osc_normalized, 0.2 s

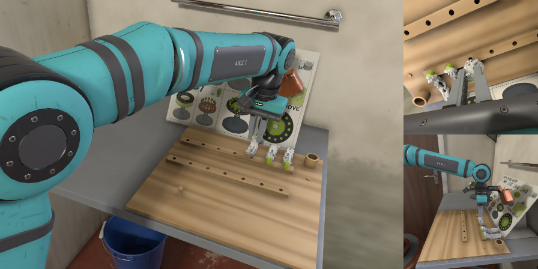R 746 -280 96, 0 0 -100, 20 98 0, 13. Camera 53 -305 545, 80 20 -56, 28 -96 7

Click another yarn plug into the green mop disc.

[0.016, 0.078, 0.162, -0.002, -0.008, -0.227, 0.99]
